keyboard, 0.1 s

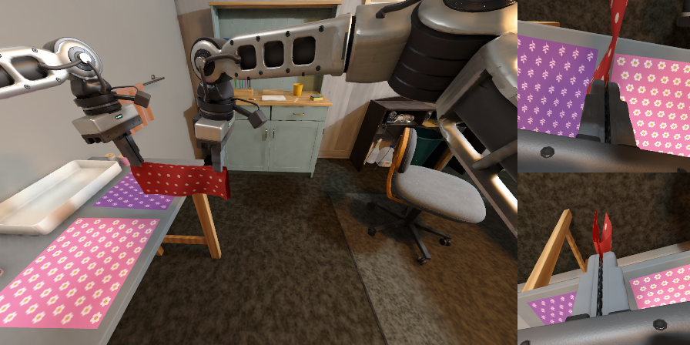R -95 231 336, -12 99 1, -11 0 -99, 2. L -304 231 360, 12 99 -2, -11 0 -99, 2. Base. Camera 423, 0 60 80, 100 0 0

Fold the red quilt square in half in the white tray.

R> a1 x1 L> x1 B 0 0 -0.1
